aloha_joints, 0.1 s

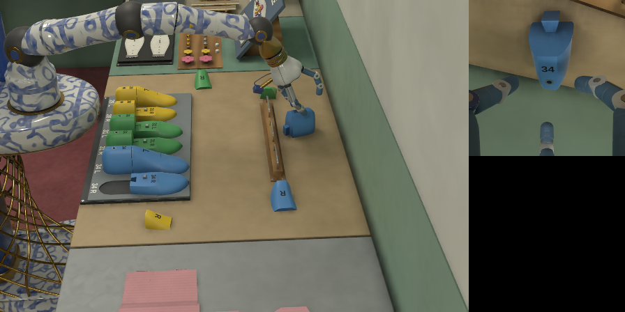R joints 20 67 35 43 -33 47 -71, 819 -84 98, 51 3 -86, 21 96 15, 74, tips 0 -45 147, 39 23 146, -38 22 146. Torso joints 489. Base. Camera 566 -1792 1078, 3 83 -56, 100 -4 -2
[0.353, 1.162, 0.616, 0.750, -0.583, 0.816, -1.245, 0.52, 0.000, -0.045, 0.147, 0.039, 0.023, 0.146, -0.038, 0.022, 0.146, 0.489, 0.000, 0.000, 0.000]

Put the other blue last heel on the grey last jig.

[0.352, 1.163, 0.614, 0.755, -0.584, 0.811, -1.242, 0.52, 0.000, -0.045, 0.147, 0.039, 0.023, 0.147, -0.039, 0.022, 0.146, 0.489, 0.000, 0.000, 0.000]
